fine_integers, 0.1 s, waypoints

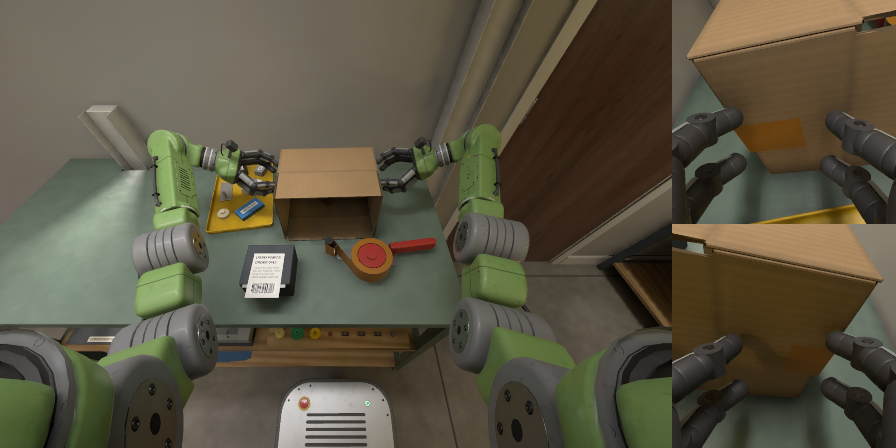R 672 -142 985, 8 88 -47, 97 4 23, 57, tips 18 -36 147, 18 37 148, -18 35 146, -18 -35 146. L 662 188 985, 12 -87 -47, -97 -1 -23, 56, tips 18 36 147, 18 -37 148, -18 -36 146, -18 36 147. Base. Head 0 52. Camera 111 0 1471, 61 0 -79, 0 -100 0
67246,-14179,98457,-14634,-17539,-11212,5671,1829,-3573,14673,1842,3698,14782,-1842,3489,14628,-1842,-3510,14632,66178,18751,98548,15205,-17197,11483,5634,1831,3577,14666,1842,-3658,14794,-1842,-3570,14647,-1842,3551,14670,0,0,0,-13,9084

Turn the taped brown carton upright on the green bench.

66471,-14208,99078,-11303,-20236,-15794,5562,1829,-3562,14689,1842,3627,14671,-1842,3456,14670,-1842,-3479,14673,65440,18771,99196,11956,-20014,16017,5596,1840,3634,14670,1842,-3589,14794,-1842,-3531,14712,-1842,3582,14674,-62,56,2,-42,9074
